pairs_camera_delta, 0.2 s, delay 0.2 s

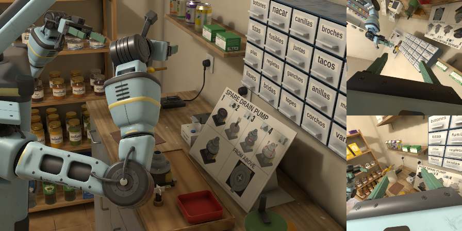R -42 -191 1232, 29 -20 93, 95 18 -26, 87. L -275 -266 1528, 74 40 -54, 58 1 81, 84. Base. Camera 877, 3 -91 -42

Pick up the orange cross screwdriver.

R: position x=+14 y=+107 z=-10 rotation rx=-9.9 ry=+8.2 rz=+11.3 grip=-33 | L: position x=+23 y=+32 z=-34 rotation rx=+17.4 ry=+13.3 rz=-9.6 grip=-18 | base forward=+0 left=+0 turn_left=+0.0
